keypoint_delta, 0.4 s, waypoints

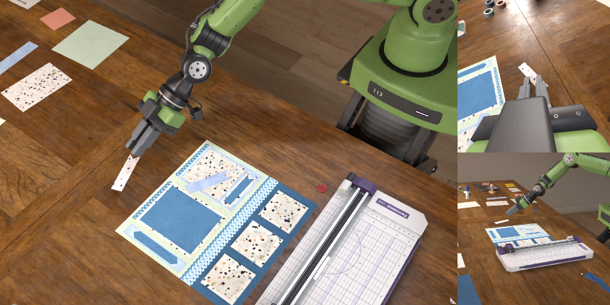R -224 906 732, -62 62 -49, -62 0 78, 12. Camera 957, -2 79 62, 100 2 0

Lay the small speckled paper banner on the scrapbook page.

R481521487
